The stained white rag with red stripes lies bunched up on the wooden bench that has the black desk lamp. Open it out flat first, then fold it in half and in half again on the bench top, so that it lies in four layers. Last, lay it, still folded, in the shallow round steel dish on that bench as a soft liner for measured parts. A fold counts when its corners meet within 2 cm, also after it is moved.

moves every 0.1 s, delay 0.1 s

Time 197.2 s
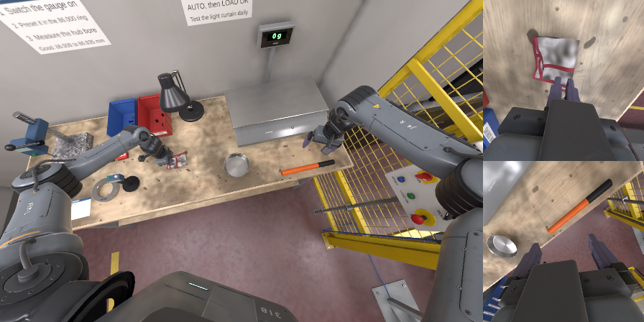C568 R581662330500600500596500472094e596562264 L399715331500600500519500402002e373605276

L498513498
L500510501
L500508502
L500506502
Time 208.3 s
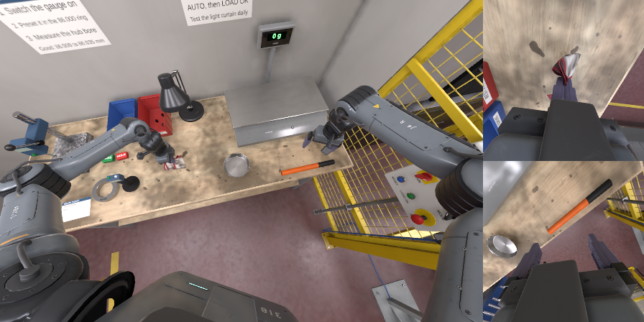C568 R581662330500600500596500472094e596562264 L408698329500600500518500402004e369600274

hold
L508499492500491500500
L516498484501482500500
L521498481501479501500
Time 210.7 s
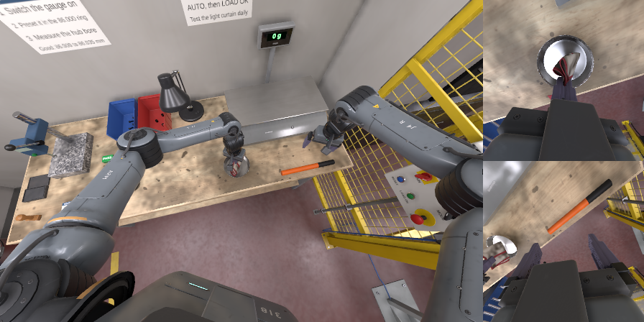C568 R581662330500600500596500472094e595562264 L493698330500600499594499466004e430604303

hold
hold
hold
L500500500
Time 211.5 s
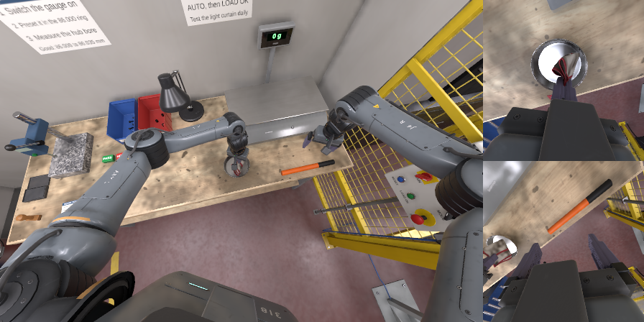C568 R581662330500600500596500472094e596562264 L495700330500600499594499467004e433606302

L498519501498500494500
L496515502497499490500
L496511501496499486500
L495509502495500485500
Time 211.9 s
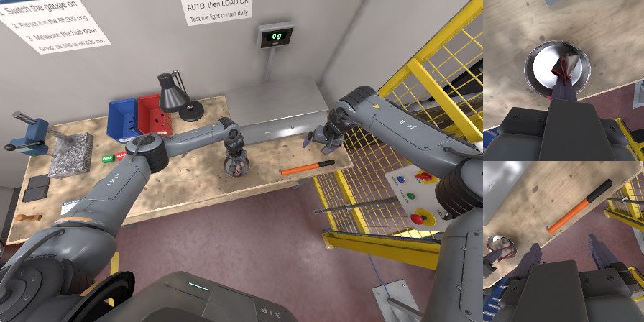C568 R581662330500600500596500472094e596562264 L494708331512599495594487467004e426610299

L495508502494500484500
L495508502494500484500
L494508502495500485500
L495509502495500485500
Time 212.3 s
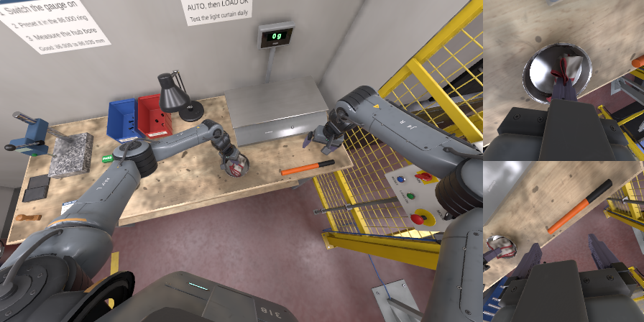C568 R581662330500600500596500472094e595562264 L491712331535593487588463469004e418613296

L495510502495500484500
L495510502495500485500
L496509501496500487500
L499505501498500493500
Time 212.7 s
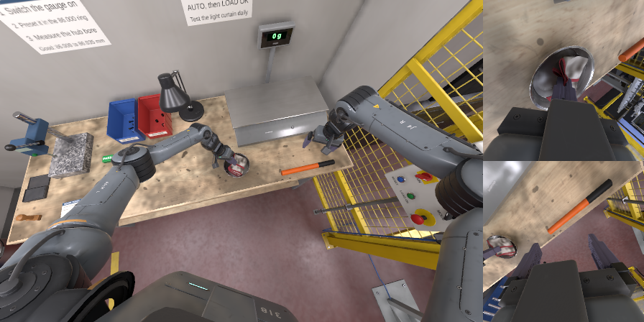C568 R581662330500600500596500472094e596562264 L489716332555581480577442473004e419617294

L500502500499500498500
hold
hold
L500500500500500500516
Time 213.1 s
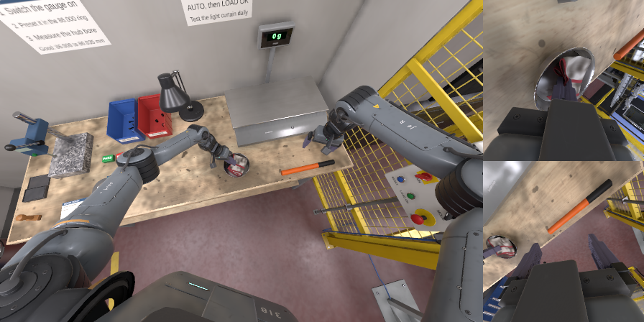C568 R581662330500600500596500472094e595562264 L489717332558579479574438474004e420617294

L500499500
hold
hold
hold
hold
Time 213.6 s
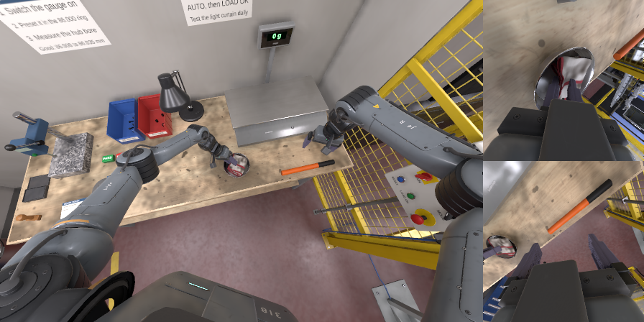C568 R581662330500600500596500472094e595562264 L489717333558579479574438474020e420617294

hold
L500499500
L499497500
L494490502e485494502
L489482504500500501500e478489502
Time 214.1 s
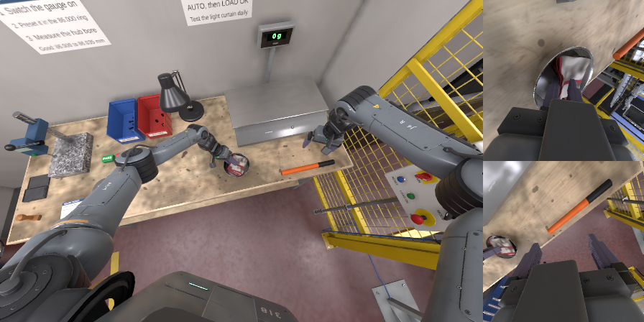C568 R581662330500600500596500472094e596562264 L488715333558579479574438474020e417616294

L490480505502500507500
L496482503505500514500
L502487500507500519500
L503489500508500522520
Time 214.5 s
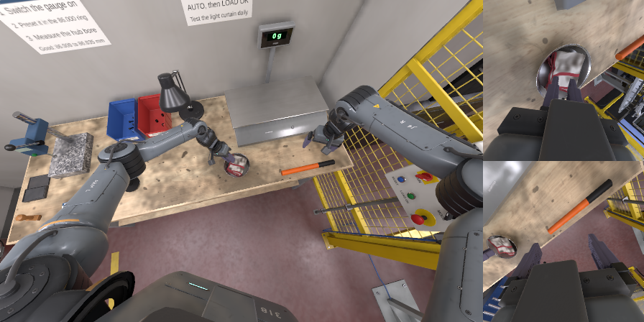C568 R581661330500600500596500472094e596562264 L485707334542589485584455470020e411610296

L506490500508500524500
L506490500507500522500
L504494500505500514500
hold
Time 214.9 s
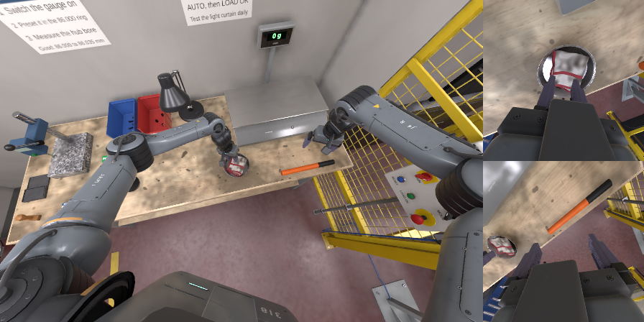C568 R581661330500600500596500472094e595562264 L488703334514599495593485467040e420607301

hold
hold
hold
hold
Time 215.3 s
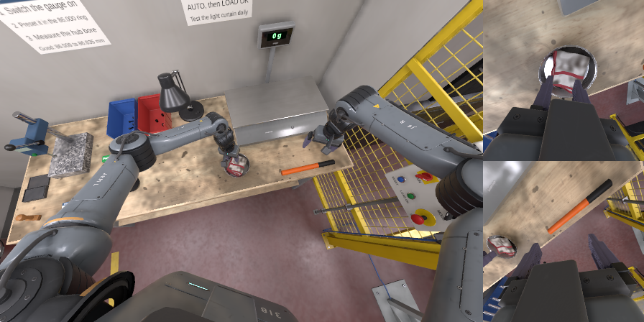C568 R581661330500600500596500472094e596562264 L487703334513599495593486467040e421607301

hold
L507507502501500504506
L513515504502500507500
L516520504503500508500
L512523504503500508500
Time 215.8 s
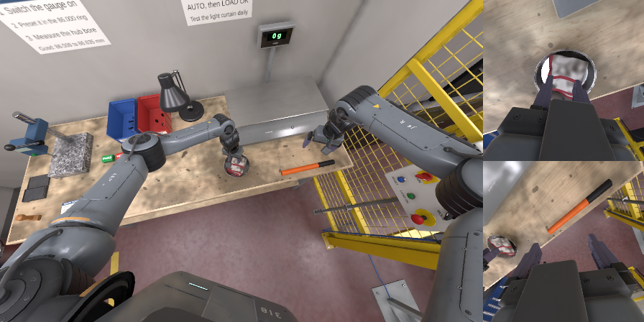C568 R581661330500600500596500472094e596562264 L492709335505600498594495467046e433608300

L507525502502500505500
L502525501
L499521501
L499515500
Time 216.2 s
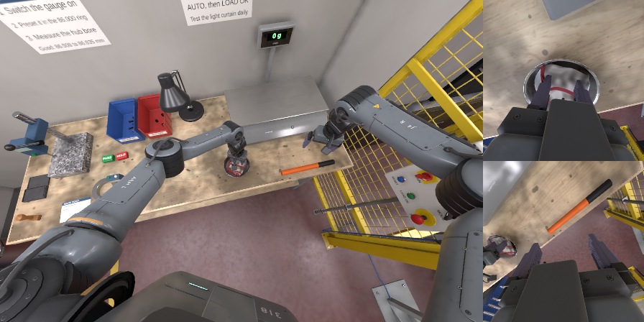C568 R581661330500600500596500472094e595562264 L493719336500600499594500467046e444612297

L500508500
L500501500
L500493499
L500483498e486491508
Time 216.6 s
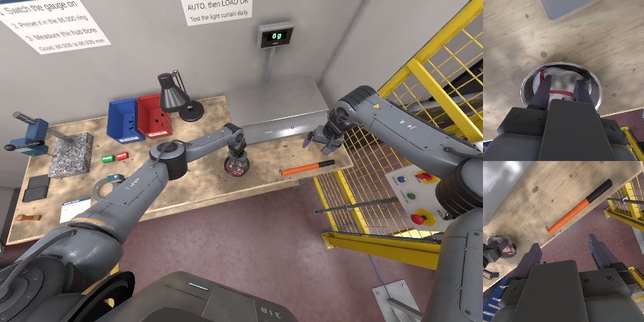C568 R581662330500600500596500472094e596562264 L494719336500600500594500467046e444612297

L498476494
L496477488
L493489479
L492502475
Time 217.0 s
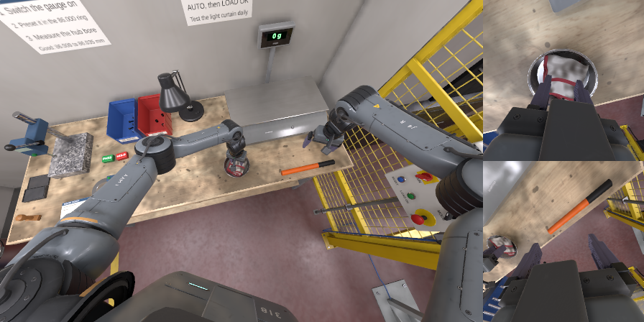C568 R581661330500600500596500472094e596562264 L492711331500600500594500467046e433609300

L494516482
L497523492
L499521498
L499516500
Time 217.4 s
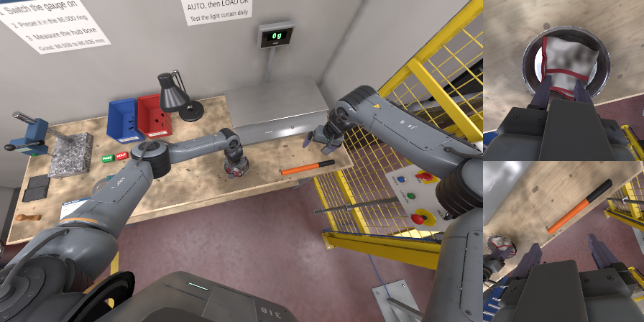C568 R581661330500600500596500472094e596562264 L490719326500600500594500467046e432614297

L499509500
L500501500
L500492499
L499481501
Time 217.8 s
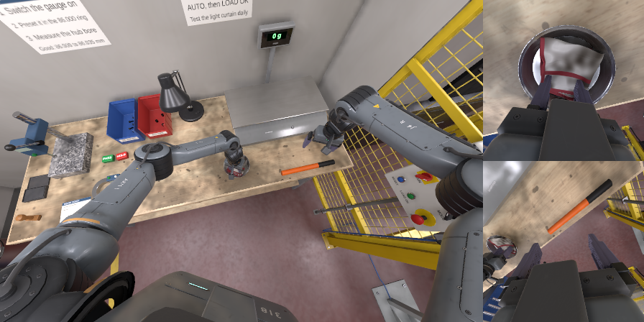C568 R581662330500600500596500472094e596562264 L490719325500600500594500467046e432614297

L496472506499500498500
L492468511498500496500e479483510
L487470516498500494500
L485476519498500493500
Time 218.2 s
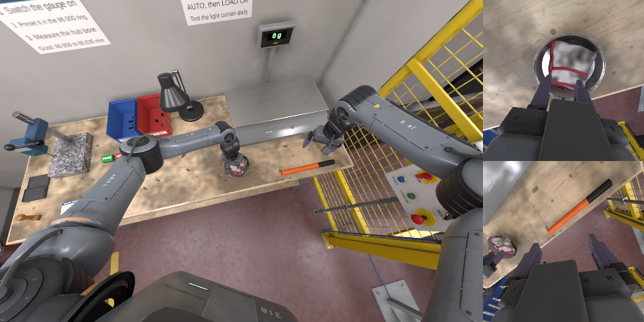C568 R581661330500600500596500472094e596562264 L486706330506600498594494467046e423607301

L487482517497500494500
L490486513498500495500
L495492507499500497500
L498498502
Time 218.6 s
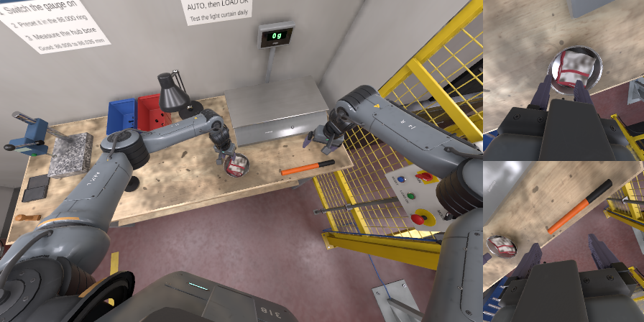C568 R581661330500600500596500472094e596562264 L482700336513599495593486467046e416604301

hold
hold
L506492495501500502500
L514484490501500503500
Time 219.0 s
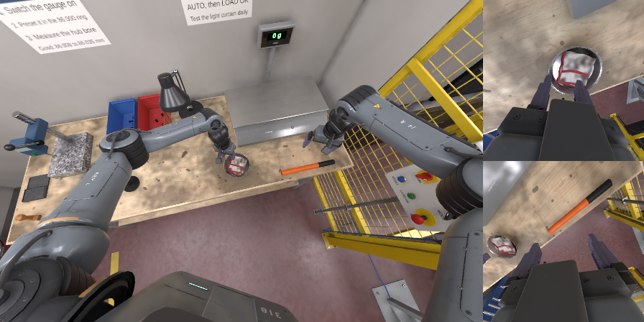C568 R581661330500600500596500472094e596562264 L483698335512599496594487467046e417604302

L522482485501500504500
L526482482502500505500e521491507
L530486479502500505500e527485509
L531490478501500504500e531484509
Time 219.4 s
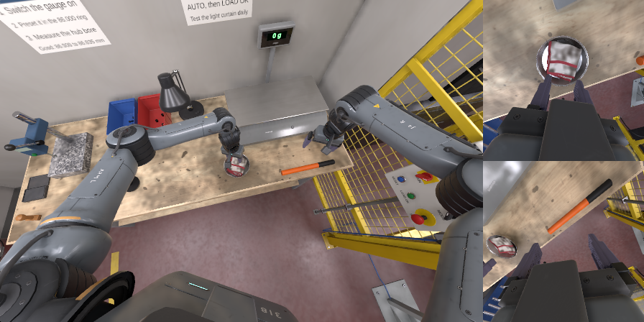C568 R581661330500600500596500472094e596562264 L494691327505600498594494467046e425600304

L529494478501500503500e529488506
L526496480501500503500e529489504
L522497483e526493502
L517498488500500502500
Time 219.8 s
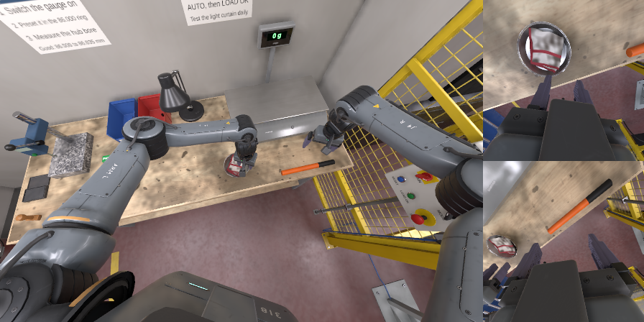C568 R581661330500600500596500472094e595562264 L506689318501600500594499467046e438595306

L508499493
hold
L500500500
hold
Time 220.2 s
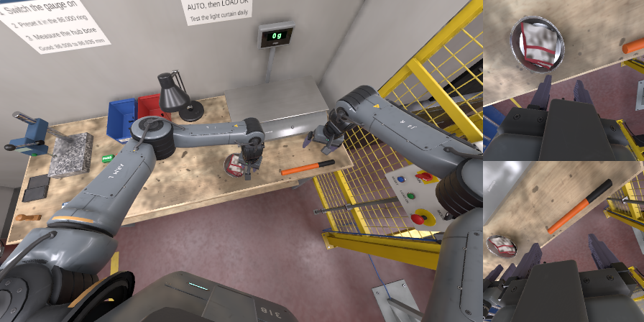C568 R581661330500600500596500472094e595562264 L508689317500600500594500467046e441595306

hold
hold
hold
hold
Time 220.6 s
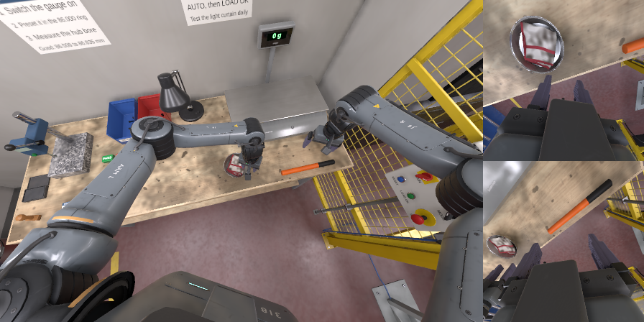C568 R581661330500600500596500472094e596562264 L508689317500600500594500467046e441595306

hold
hold
hold
hold
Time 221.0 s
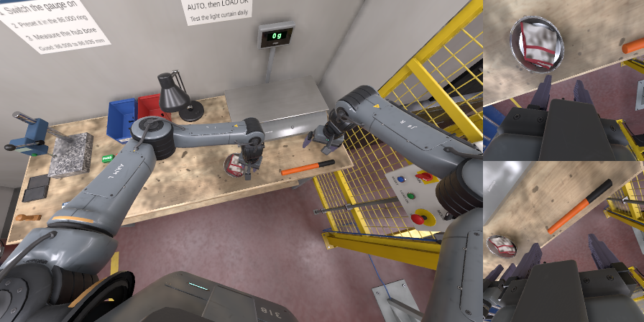C568 R581661330500600500596500472094e596562264 L508689317500600500594500467046e441595306

done
